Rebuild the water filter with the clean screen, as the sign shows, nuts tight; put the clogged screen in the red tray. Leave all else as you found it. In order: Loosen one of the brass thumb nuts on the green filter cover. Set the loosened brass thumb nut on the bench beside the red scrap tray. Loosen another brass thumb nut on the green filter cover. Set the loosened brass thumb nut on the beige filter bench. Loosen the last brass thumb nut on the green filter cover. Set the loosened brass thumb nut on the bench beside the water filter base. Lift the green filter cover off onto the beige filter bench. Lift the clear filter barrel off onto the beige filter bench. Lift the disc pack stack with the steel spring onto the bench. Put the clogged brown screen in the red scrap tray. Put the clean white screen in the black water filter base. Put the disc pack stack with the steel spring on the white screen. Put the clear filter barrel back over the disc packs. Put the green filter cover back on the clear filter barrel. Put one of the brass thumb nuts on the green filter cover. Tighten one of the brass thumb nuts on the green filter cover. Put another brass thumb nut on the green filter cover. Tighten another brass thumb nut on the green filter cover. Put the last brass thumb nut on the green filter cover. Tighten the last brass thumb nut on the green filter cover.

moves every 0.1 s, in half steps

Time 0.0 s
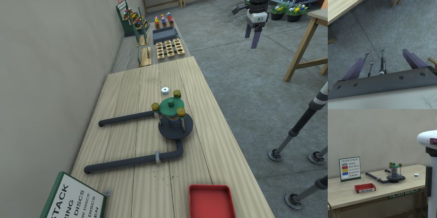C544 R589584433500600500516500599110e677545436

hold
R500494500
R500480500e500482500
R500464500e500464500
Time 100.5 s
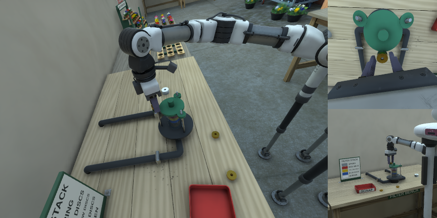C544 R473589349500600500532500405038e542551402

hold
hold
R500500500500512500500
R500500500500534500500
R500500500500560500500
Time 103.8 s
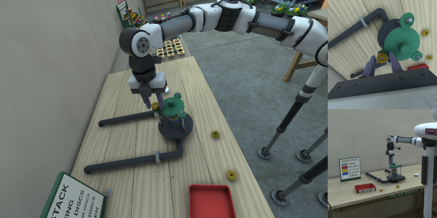C544 R473588349500600500598500480037e546539402

R500500500
R500500500500500500463
hold
R500500500
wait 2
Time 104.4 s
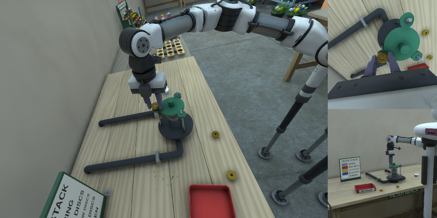C544 R473588349500600500598500480029e545539402

hold
R500500500500488500500
R500500500500466500500
R500500500500438500500e500504500
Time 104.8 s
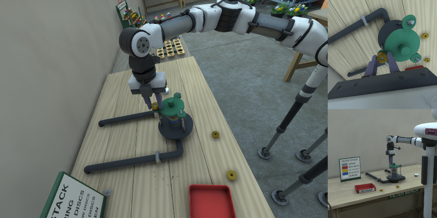C544 R473588349500600500600500491028e545540402

R500500500500414500500
R500500500500398500500
R498500500502392500500e496512500
R498500500502392502500
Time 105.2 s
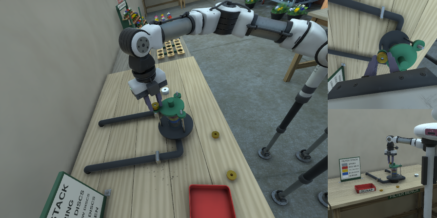C544 R473588349500600500581500559028e545542402

R498500500500392502500e498508502
R498500500500392500500
R498500500500392502500e498508502
R498500500500392502500
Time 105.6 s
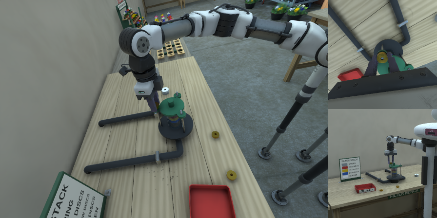C544 R473588349500600500514500599028e544545402

R498500500502392502500e496510500
R498500500502392502500
R498500500500392502500e498504500
R498500500502392500500
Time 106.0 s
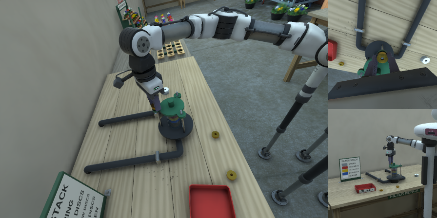C544 R473588349500600500438501579028e544547402

R498500500502392502500
R498500500500392502500e496506500
R498500498500392502500
R498500498500392502500e498504500
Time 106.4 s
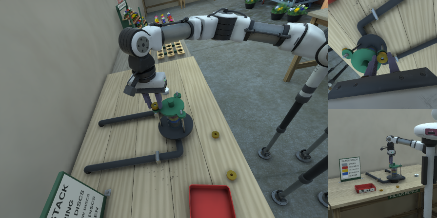C544 R473588349501600500401501510028e543549402

R498498498502392502500
R498498500500392502500e498506500
R498500500500392502500
R500500500500392502500e500502502
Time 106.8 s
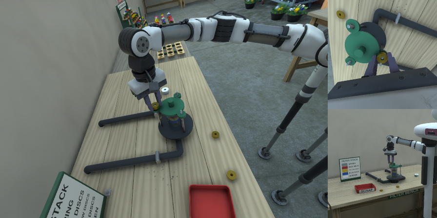C544 R473588349500600500424501435028e543550402

R500498498500390502500
R500498498500390502500e498500500
R500498500500392502500
R500498500500404502500
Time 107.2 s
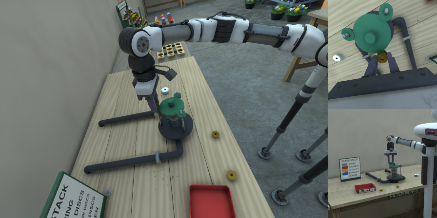C544 R473588349500600500494500400028e543551402

R500498500500426500500e500502500
R500500500500452500500
hold
hold
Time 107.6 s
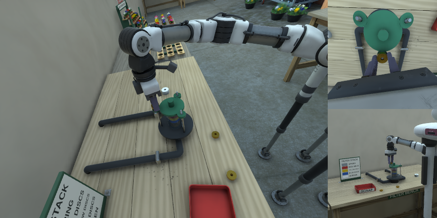C544 R473588349500600500532500405028e542551402

R500500500500500500500
hold
hold
R500500500500500500510
R500500500500500500509
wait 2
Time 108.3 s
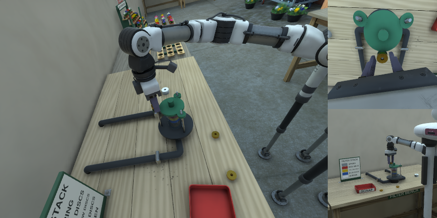C544 R473588349500600500532500405038e542551402

R500500500500512500500
R500500500500534500500
R500500500500560500500e504494502
R500500500500586500500
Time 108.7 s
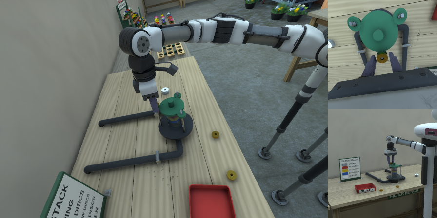C544 R473588349500600500508500400037e543551402

R500498500500602500500
R500500500500608500500e502494500
R500500500498608500500
R500498500498608500500e500494500
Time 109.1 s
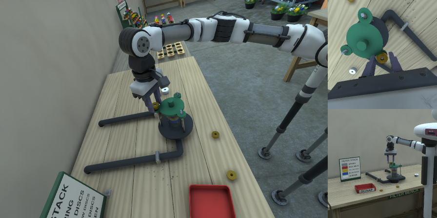C544 R473588349500600500435500424037e543550402

R500500500500608500500
R500500500500608500500e502490500
R500502500498608500500
R500500500498608500500e502490500
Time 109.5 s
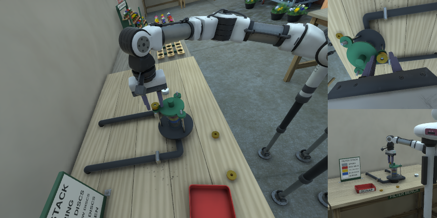C544 R473588349500600500400500494037e543549402

R500500500498608498500
R500500500500608500500e500492498
R500500500500608500500
R500500500498608500500e502488500
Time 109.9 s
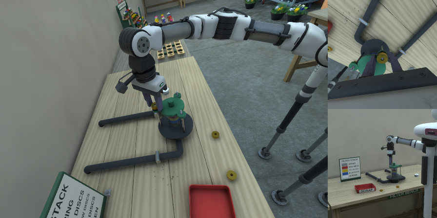C544 R473588349500600500426500568037e543547402

R500500500498608500500
R500500500500608500500
R500500500498608500500e500490498
R500500500498608500500
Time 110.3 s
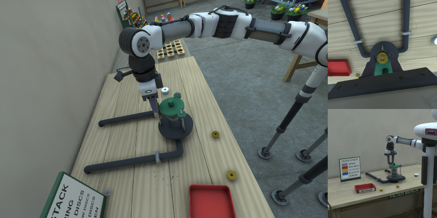C544 R473588349500600500498500600037e544545402

R500498500498608500500e502486498
R500500500500608498500
R500500500500608500500e504486498
R500500500498608500500
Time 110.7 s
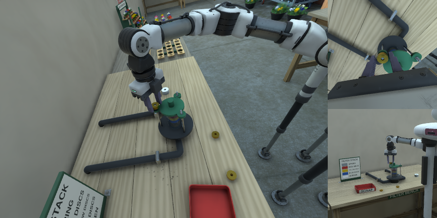C544 R473588349500600500571500571037e545543402

R500500500498608500500e504486500
R500502500498608500500
R500500500500596500500
R500500500500574500500e504490498
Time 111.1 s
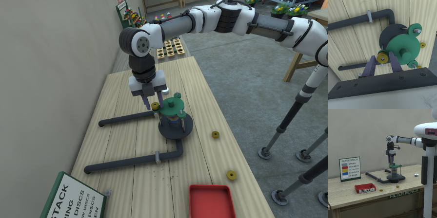C544 R473588349500600500600500501037e545541402

R500500498500546500500
R502500500500520500500
R500500500
hold
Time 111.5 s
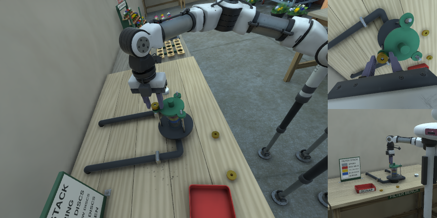C544 R473588349500600500598500480037e546539402

R500500500500500500463
hold
hold
hold
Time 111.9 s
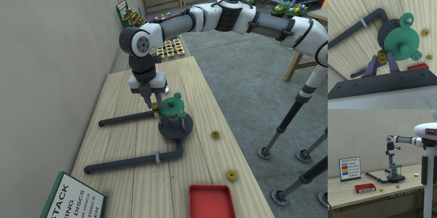C544 R473588349500600500598500480028e546539402

hold
hold
R500500500500488500500
R500500500500466500500
R500500500500438500500e498504500
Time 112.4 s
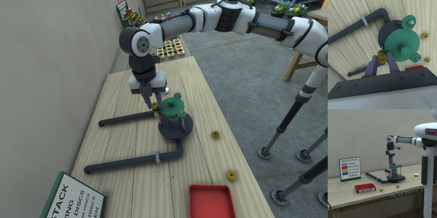C544 R473588349500600500600500491028e545540402

R500500500500414500500
R500500500502398500500
R498500500502392500500e496512500
R498500500500392500500
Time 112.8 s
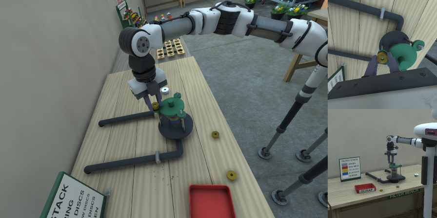C544 R473588349500600500581500559028e545542402

R498500500500392500500e498508500
R498500500502392502500
R498500500500392502500
R498500500500392500500e498508500
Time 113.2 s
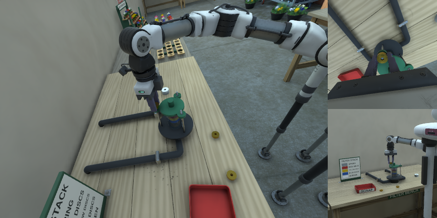C544 R473588349500600500514500599028e544545402

R498500500502392500500
R498500500502392502500
R498500500500392502500e498504500
R498498500502392500500
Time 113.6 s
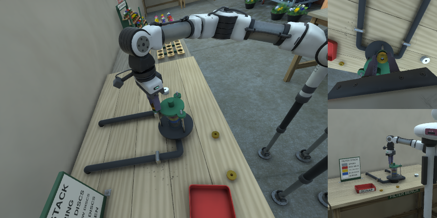C544 R473588349500600500438501579028e544547402

R498498500502392502500
R498498500500392502500e500504502
R498498500500392502500
R498498500502392502500
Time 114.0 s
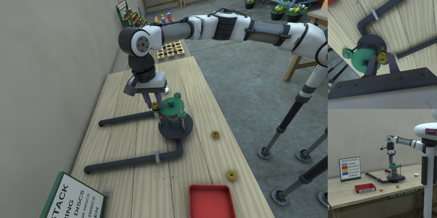C544 R473588349501600500401501510028e543548402

R498498500502392502500e496504498
R498498500500392502500
R498498500500392502500e498502500
R498498500500392502500
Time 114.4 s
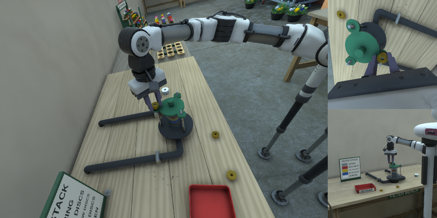C544 R473588349501600500424501435028e543550402

R498498500500392502500e502500502
R498498500500392502500
R498498500500392502500
R498498500500404502500e498502500
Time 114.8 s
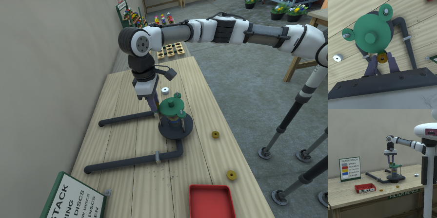C544 R473588349501600500494500400028e542551402

R498498500500424502500
R498498500500452502500
R498498500500480502500
hold
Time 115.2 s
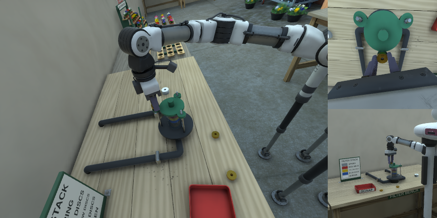C544 R473588349501600500532500405028e542551402

R498498500500500502500
hold
R500500500500500500500
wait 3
R500500500500502500510
R500500500500502500509
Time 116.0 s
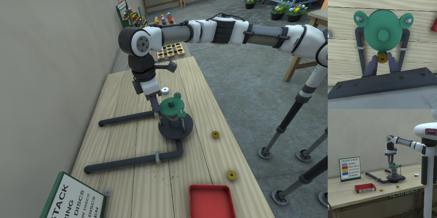C544 R473588349501600500532500405028e542551402

R500500500500500500500
hold
hold
hold
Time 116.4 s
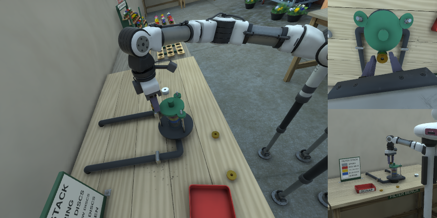C544 R473588349501600500532500405037e542551402

R500500500500508500500
R500500500500530502500
R500500500500556502500
R500500500500582500500e502494500
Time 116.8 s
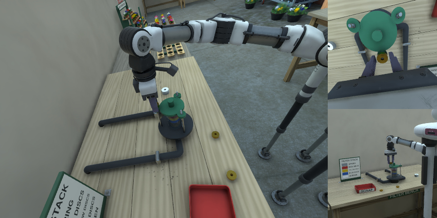C544 R473588349500600500503500400037e542552402

R500500500498600500500
R500498500498606500500e500496500
R500498500498608500500
R500500500500608500500e500490498
